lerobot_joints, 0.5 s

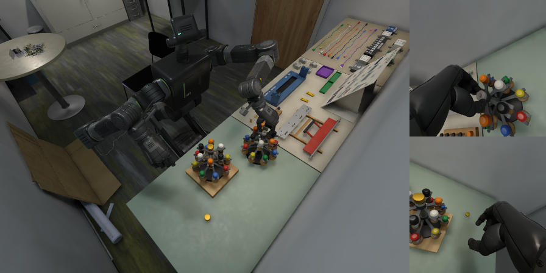R joints 146 89 -99 114 -86 89 -140, 401 -403 278, 2 20 -98, 99 -15 -1, 19, tips 16 23 124, 15 71 125, 7 43 74, -10 40 66, -21 39 59. L joints 117 13 -94 87 72 -90 88, 563 5 198, -1 0 -100, -97 -26 1, 9, tips 15 -30 124, 15 -63 125, 7 -45 63, -10 -43 56, -22 -41 51. Torso joints 201. Base. Camera 788 -553 913, -46 40 -80, 71 70 -6
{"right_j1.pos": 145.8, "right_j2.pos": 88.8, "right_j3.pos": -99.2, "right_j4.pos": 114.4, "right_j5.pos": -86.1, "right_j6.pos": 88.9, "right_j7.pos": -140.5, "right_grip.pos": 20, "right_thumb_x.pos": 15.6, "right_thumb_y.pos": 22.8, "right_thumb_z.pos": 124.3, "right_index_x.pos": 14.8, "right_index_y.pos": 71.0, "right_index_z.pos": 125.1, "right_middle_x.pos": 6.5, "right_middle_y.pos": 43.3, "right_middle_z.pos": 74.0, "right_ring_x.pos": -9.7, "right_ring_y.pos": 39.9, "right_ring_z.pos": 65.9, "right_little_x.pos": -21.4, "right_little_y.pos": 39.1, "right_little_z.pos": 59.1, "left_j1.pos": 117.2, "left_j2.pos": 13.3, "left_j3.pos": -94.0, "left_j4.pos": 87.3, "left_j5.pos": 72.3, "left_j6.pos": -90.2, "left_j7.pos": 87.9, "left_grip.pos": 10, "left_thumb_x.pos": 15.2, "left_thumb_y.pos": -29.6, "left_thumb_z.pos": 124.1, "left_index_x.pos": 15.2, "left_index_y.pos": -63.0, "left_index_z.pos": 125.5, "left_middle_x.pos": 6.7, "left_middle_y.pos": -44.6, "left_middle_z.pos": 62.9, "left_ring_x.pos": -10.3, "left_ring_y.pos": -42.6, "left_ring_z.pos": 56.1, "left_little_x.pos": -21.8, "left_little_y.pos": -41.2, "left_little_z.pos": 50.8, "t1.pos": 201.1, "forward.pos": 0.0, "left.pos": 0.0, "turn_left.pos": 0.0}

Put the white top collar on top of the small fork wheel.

{"right_j1.pos": 145.8, "right_j2.pos": 88.8, "right_j3.pos": -99.2, "right_j4.pos": 114.4, "right_j5.pos": -86.1, "right_j6.pos": 88.9, "right_j7.pos": -140.5, "right_grip.pos": 20, "right_thumb_x.pos": 15.4, "right_thumb_y.pos": 23.0, "right_thumb_z.pos": 124.3, "right_index_x.pos": 14.6, "right_index_y.pos": 70.6, "right_index_z.pos": 125.1, "right_middle_x.pos": 6.5, "right_middle_y.pos": 43.5, "right_middle_z.pos": 74.3, "right_ring_x.pos": -9.7, "right_ring_y.pos": 39.8, "right_ring_z.pos": 65.9, "right_little_x.pos": -21.2, "right_little_y.pos": 39.1, "right_little_z.pos": 58.8, "left_j1.pos": 117.0, "left_j2.pos": 13.3, "left_j3.pos": -94.1, "left_j4.pos": 87.3, "left_j5.pos": 72.2, "left_j6.pos": -90.2, "left_j7.pos": 88.0, "left_grip.pos": 21, "left_thumb_x.pos": 15.0, "left_thumb_y.pos": -22.1, "left_thumb_z.pos": 124.1, "left_index_x.pos": 15.1, "left_index_y.pos": -71.5, "left_index_z.pos": 125.6, "left_middle_x.pos": 6.7, "left_middle_y.pos": -43.6, "left_middle_z.pos": 65.9, "left_ring_x.pos": -10.2, "left_ring_y.pos": -40.6, "left_ring_z.pos": 58.2, "left_little_x.pos": -21.8, "left_little_y.pos": -40.2, "left_little_z.pos": 52.7, "t1.pos": 201.1, "forward.pos": -0.1, "left.pos": -0.1, "turn_left.pos": 0.0}
